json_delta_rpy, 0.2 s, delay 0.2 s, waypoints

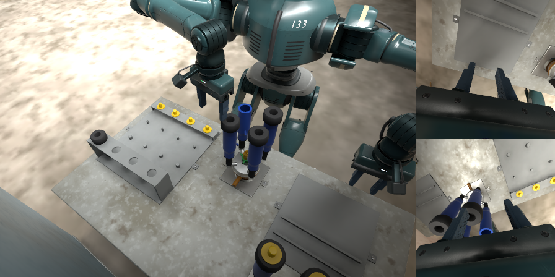R 443 -60 1069, 0 0 -100, -29 -96 0, 69. L 416 367 950, 1 0 -100, -4 -100 0, 40. Base. Camera 868 186 1537, -54 -34 -77, -48 88 -5

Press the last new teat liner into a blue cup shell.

{"right": {"position": {"x": 14.9, "y": -51.8, "z": -18.4}, "rotation": {"roll": 0.0, "pitch": 0.3, "yaw": 1.9}}, "left": {"position": {"x": 1.0, "y": 0.0, "z": 0.1}, "rotation": {"roll": -0.2, "pitch": 0.2, "yaw": -0.7}}, "base": {"forward": -0.1, "left": 0.0, "turn_left": 0.0}}
